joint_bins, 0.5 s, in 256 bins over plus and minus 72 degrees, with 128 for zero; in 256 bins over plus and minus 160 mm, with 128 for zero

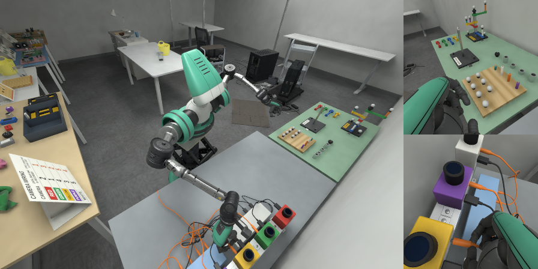R joints -38 124 35 80 93 -73 139, 590 -478 964, 46 20 -87, -36 -85 -38, 0, tips 17 40 103, 19 54 106, 6 44 69, -9 40 61, -21 39 55. L joints 60 117 -54 131 -120 55 -69, 439 470 991, 44 -20 -87, -42 -91 -1, 14, tips 17 -27 107, 17 -68 108, 6 -43 74, -10 -40 66, -21 -39 59. Torso joints 211. Base. Camera 600 -715 1748, -43 60 -68, 80 60 2

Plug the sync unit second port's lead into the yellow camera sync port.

123 133 130 120 132 129 125 0 128 128 128 128 127 128 128 128 125 127 129 126 127 129 125 128 127 129 127 128 129 128 36 128 128 128 128 128 128 128 128 128 128 128 128 128 128 128 128 128 128 128
